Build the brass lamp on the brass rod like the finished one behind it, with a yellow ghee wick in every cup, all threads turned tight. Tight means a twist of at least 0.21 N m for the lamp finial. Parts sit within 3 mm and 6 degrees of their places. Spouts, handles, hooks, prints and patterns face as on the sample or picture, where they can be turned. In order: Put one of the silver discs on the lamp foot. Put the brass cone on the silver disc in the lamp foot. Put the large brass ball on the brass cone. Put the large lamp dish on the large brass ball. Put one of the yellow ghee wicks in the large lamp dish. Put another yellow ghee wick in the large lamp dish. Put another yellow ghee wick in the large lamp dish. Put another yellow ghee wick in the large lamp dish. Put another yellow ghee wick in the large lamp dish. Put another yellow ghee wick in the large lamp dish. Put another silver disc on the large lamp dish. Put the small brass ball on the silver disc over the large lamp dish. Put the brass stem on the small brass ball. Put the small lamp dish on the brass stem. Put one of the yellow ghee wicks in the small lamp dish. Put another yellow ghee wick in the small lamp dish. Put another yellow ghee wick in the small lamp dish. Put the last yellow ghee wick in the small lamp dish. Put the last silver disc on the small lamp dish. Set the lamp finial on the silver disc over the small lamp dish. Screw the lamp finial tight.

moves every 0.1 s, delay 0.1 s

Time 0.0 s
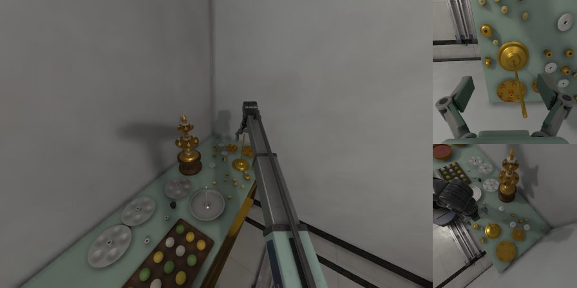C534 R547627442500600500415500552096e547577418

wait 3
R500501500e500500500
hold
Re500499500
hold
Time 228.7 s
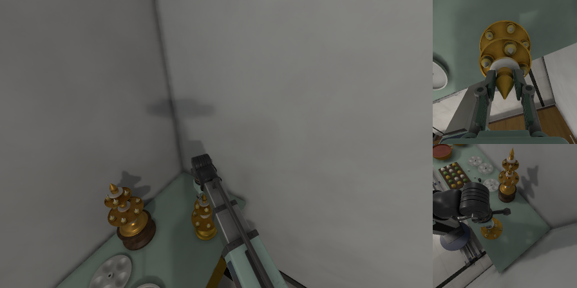C534 R485655361500600500581500559039e495604339

R500500500500498500500
R500500500500482500500
R500501500500461500500
R500501500500444500500
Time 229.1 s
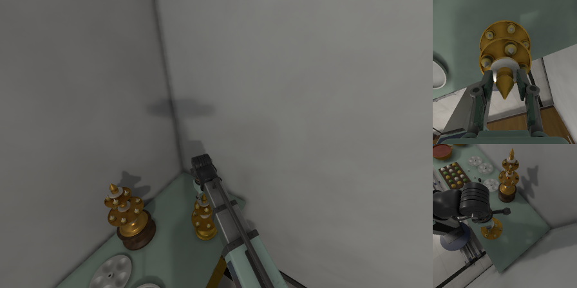C534 R485655361500600500573500568038e495604339

R500500500500438500500
R500500500500436500500
R500500500500436500500
R500500500500435500500
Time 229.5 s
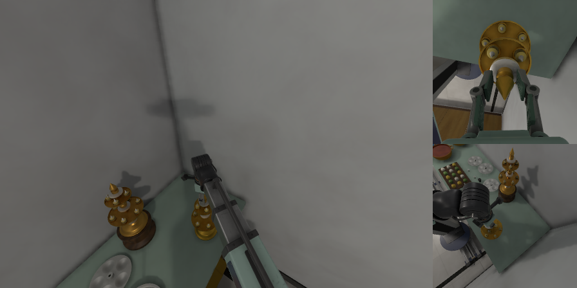C534 R485655361500600500508500600038e495604339

R500500500500435500500
R500500500500435500500
R500500500500435500500
R500500500500436500500
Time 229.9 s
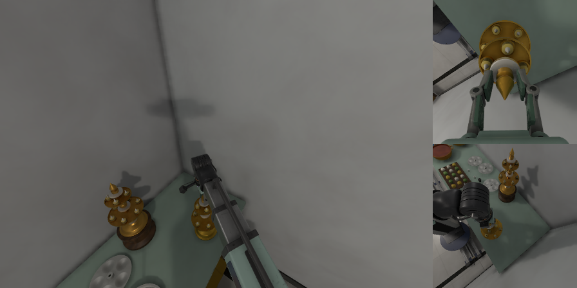C534 R485656361500600500435500576038e495604338

R500500500500436500500
R500500500500436500500
R500500500500435500500
R500500500500435500500
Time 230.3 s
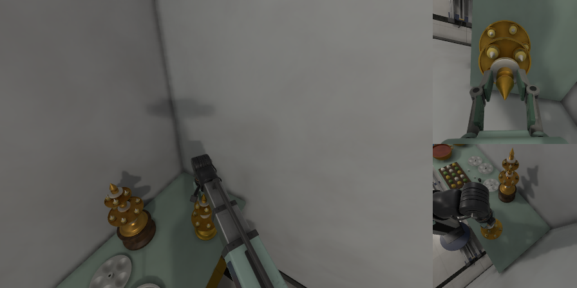C534 R485656361500600500400500508038e495604338

R500500500500435500500
R500500500500436500500
R500500500500436500500
R500500500500435500500
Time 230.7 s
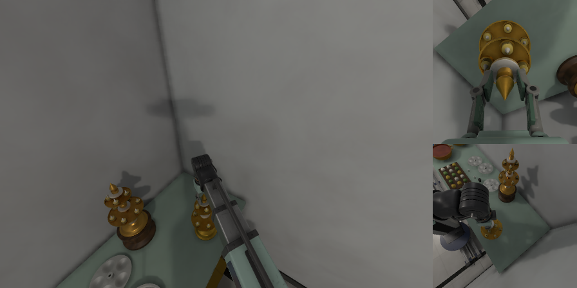C534 R485656361500600500418500442038e495604338

R500500500500435500500
R500500500500435500500
R500500500500436500500
R500500500500436500500
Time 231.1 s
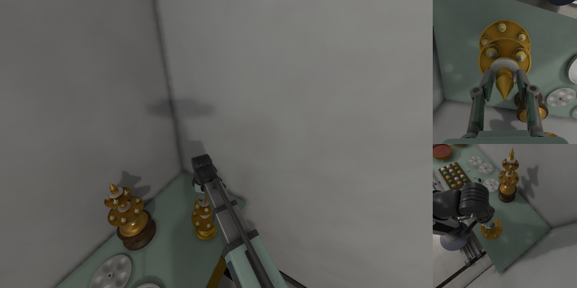C534 R485656361500600500493500400038e495604338

R500500500500436500500
R500500500500435500500
R500500500500435500500
R500500500500435500500
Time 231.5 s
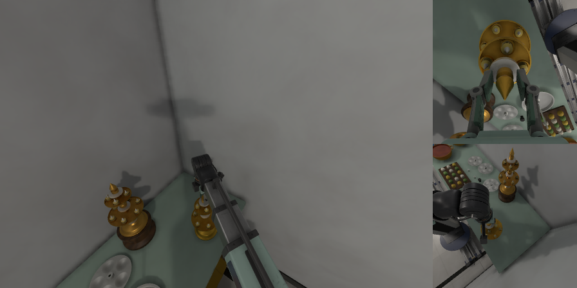C534 R485656361500600500565500424038e495604339

R500500500500436500500
R500500500500436500500
R500500500500437500500
R500500500500453500500
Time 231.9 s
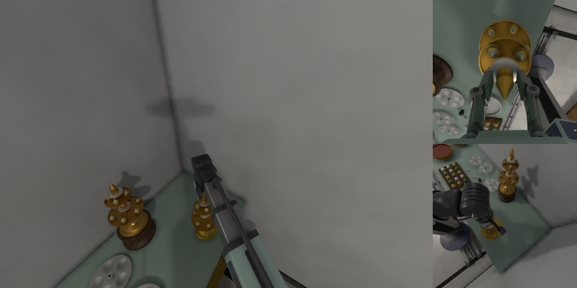C534 R485656361500600500600500493038e495604339

R500500500500474500500
hold
hold
hold
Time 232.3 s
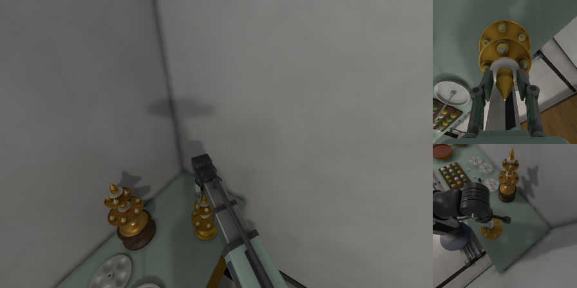C534 R485656361500600500597500525038e495604339

R500500500500500500484
hold
hold
hold
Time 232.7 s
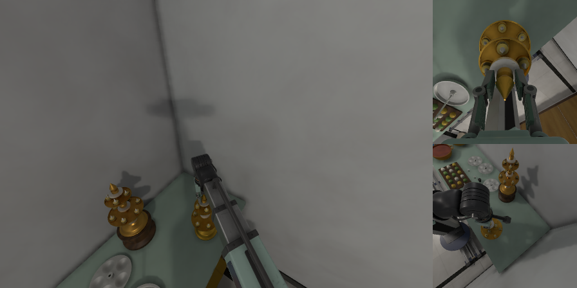C534 R485656361500600500597500525026e495604339

R500500500500502500500
R500500500500518500494
R500500500500539500500
R500500500500555500500
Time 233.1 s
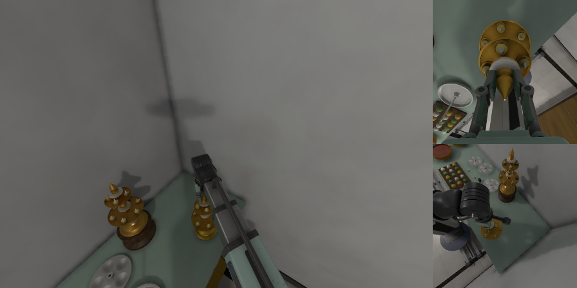C534 R485656361500600500600500506026e495604339

R500500500500562500500
R500500500500564500500
R500500500500565500500
R500500500500565500500
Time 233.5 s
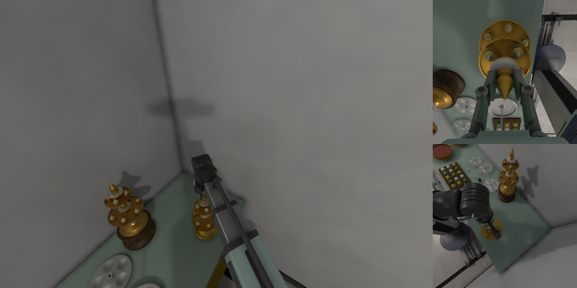C534 R485656361500600500576500435026e495604339

R500500500500564500500
R500500500500564500500
R500500500500565500500
R500500500500565500500
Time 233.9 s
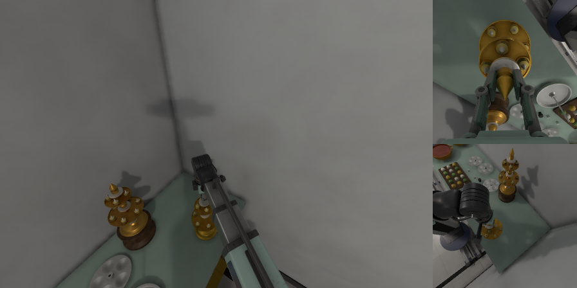C534 R485656361500600500518500402026e495604339

R500500500500565500500
R500500500500564500500
R500500500500565500500
R500500500500565500500
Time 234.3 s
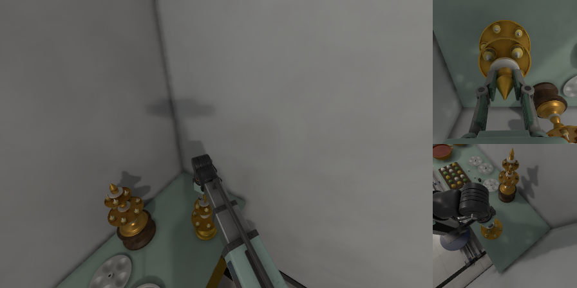C534 R485656361500600500435500424026e495604338

R500500500500565500500
R500500500500564500500
R500500500500564500500
R500500500500565500500
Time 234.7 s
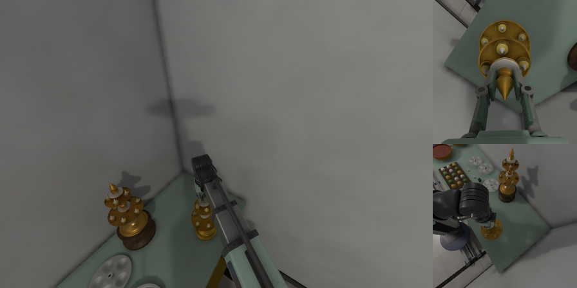C534 R485656361500600500402500483026e495604338

R500500500500565500500
R500500500500565500500
R500500500500564500500
R500500500500564500500
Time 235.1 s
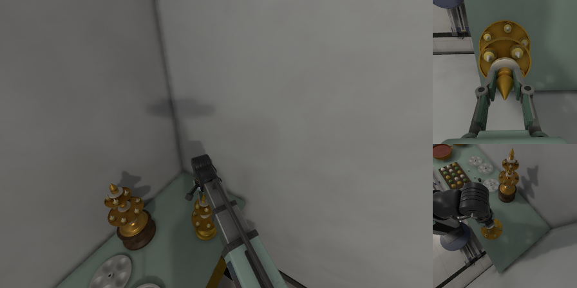C534 R485656361500600500424500565026e495604338

R500500500500565500500
R500500500500565500500
R500500500500565500500
R500500500500565500500
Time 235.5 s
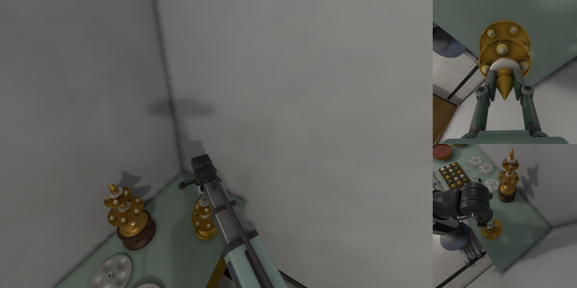C534 R485656361500600500493500600026e495604338

R500500500500565500500
R500500500500564500500
R500500500500563500500
R500500500500547500500
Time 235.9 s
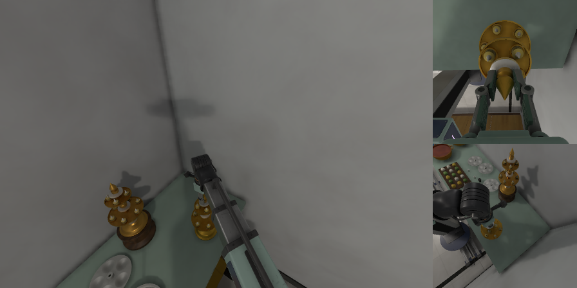C534 R485656361500600500565500576026e495604339

R500500500500526500500
hold
hold
hold
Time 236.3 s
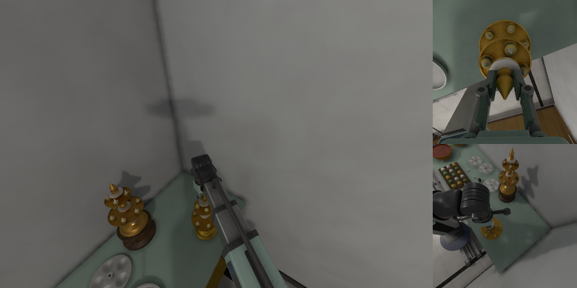C534 R485656361500600500580500559026e495604339

R500500500500500500511
hold
hold
hold
R500500500500499500500
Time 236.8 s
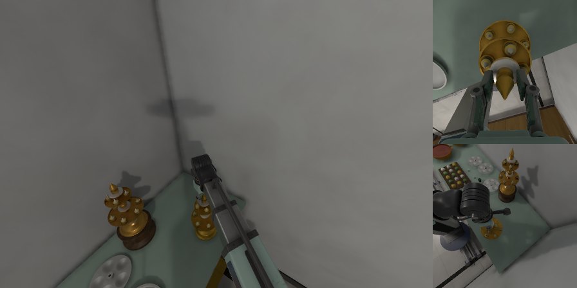C534 R485656361500600500581500559037e495604339

R500500500500482500500
R500500500500461500500
R500500500500445500500
R500500500500438500500
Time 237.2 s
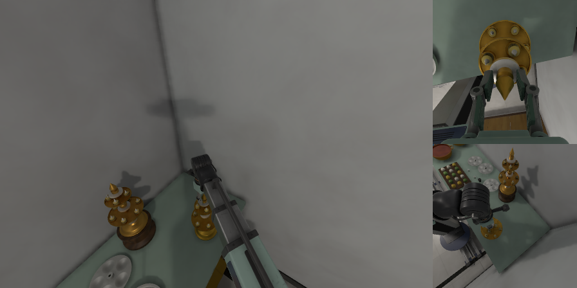C534 R485656361500600500561500579037e495604339

R500500500500436500500
R500500500500435500500
R500500500500435500500
R500500500500436500500
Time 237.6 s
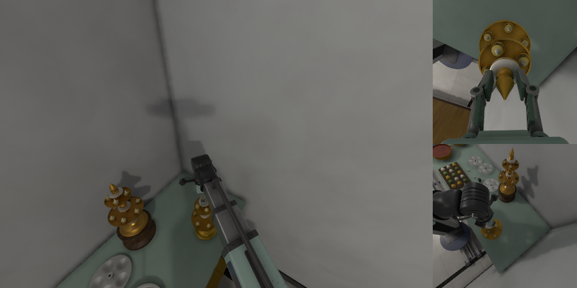C534 R485656361500600500488500599037e495604338

R500500500500436500500
R500500500500436500500
R500500500500435500500
R500500500499435500500
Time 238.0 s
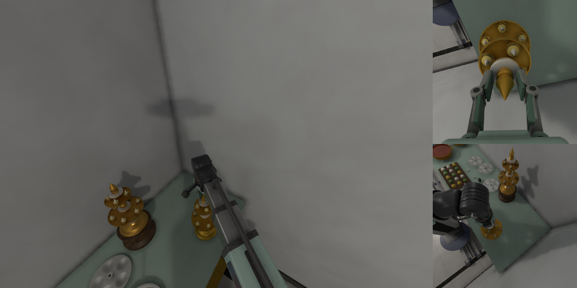C534 R485656361500600501416500554037e495604338

R500500500499435500500
R500500500500436500500
R500500500500436500500
R500500500500435500500
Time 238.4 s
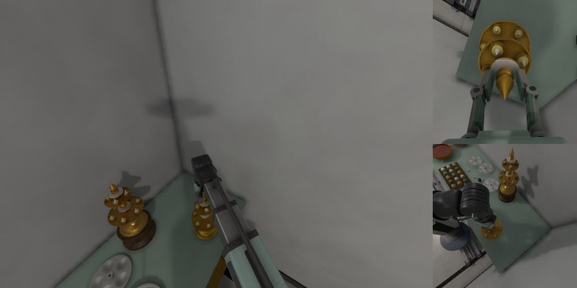C534 R485656361500600500401500488037e495604338

R500500500500435500500
R500500500500435500500
R500500500500436500500
R500500500500436500500
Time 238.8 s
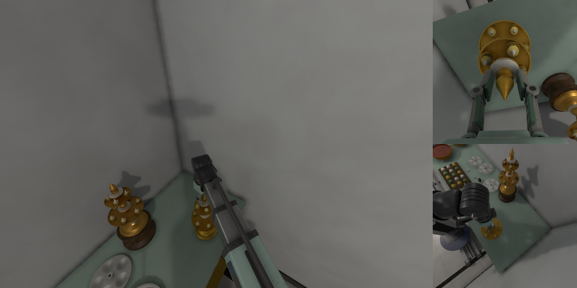C534 R485656361500600500447500415037e495604338

R500500500500436500500
R500500500500435500500
R500500500500435500500
R500500500500435500500
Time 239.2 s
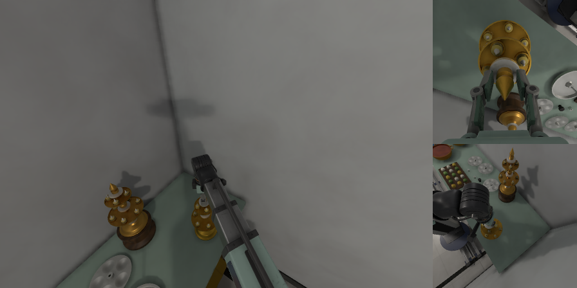C534 R485656361500600500512500401037e495604339

R500500500500436500500
R500500500500436500500
R500500500500435500500
R500500500500435500500
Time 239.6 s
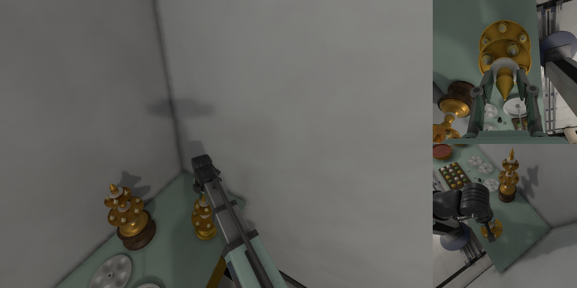C534 R485656361500600500585500447037e495604339

R500500500500435500500
R500500500500437500500
R500500500500453500500
hold
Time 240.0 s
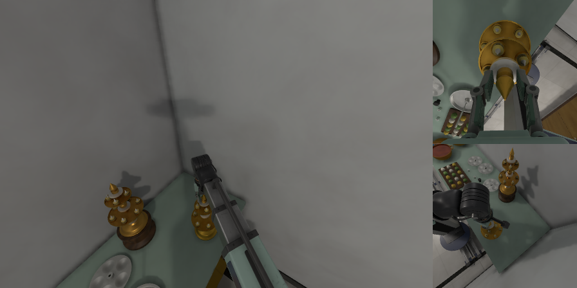C534 R485656361500600500599500511037e495604339

R500500500500491500500
hold
hold
R500500500500500500462
hold
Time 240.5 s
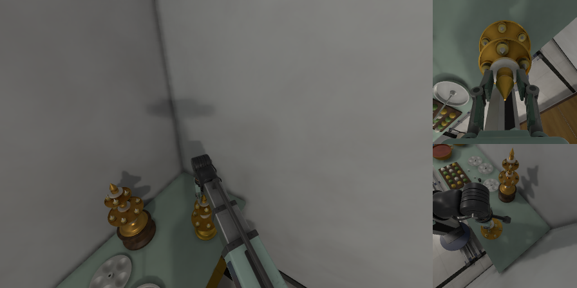C534 R485656361500600500597500525037e495604339

hold
hold
R500500500500502500500
R500500500500519500500
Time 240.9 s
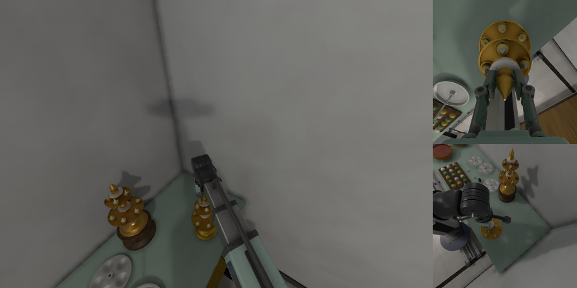C534 R485656361500600500597500525028e495604339

R500500500500541500500
R500500500500558500500
R500500500500565500500
R500500500500567500500
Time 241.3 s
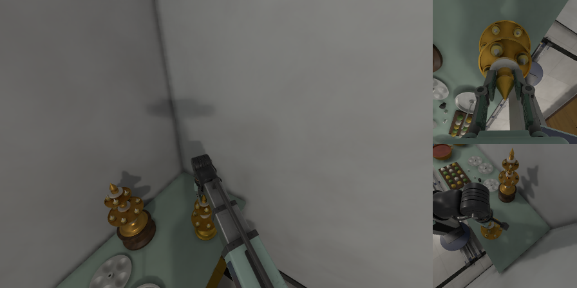C534 R485656361500600500597500476028e495604339

R500500500500567500500
R500500500500567500500
R500500500500567500500
R500500500500568500500
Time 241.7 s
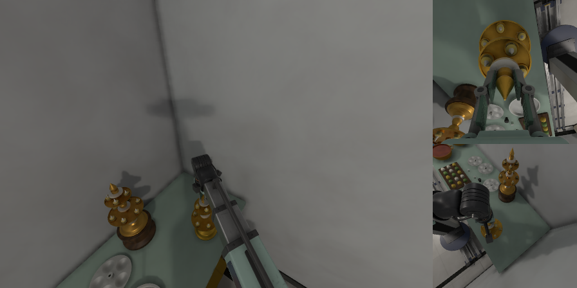C534 R485656361500600500549500413028e495604339

R500500500500568500500
R500500500500568500500
R500500500500567500500
R500500500500567500500
